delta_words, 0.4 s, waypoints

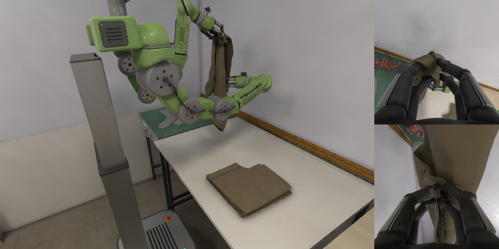R 241 303 1174, -49 14 86, -87 0 -50, 0, tips 19 1 144, 18 12 149, -18 6 148, -18 -8 147. L 182 48 1167, 75 54 39, 60 -29 -74, 0, tips 19 4 147, 18 -12 147, -18 -5 147, -18 10 148. Base. Camera 684, -3 44 90, 100 6 0

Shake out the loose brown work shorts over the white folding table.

R right 7 up 1 near 12t499523485i500458472m500460471r500538473 L up 1 tipaway 0 close 1t499472482i500540474m500538473r500460472 B500500500
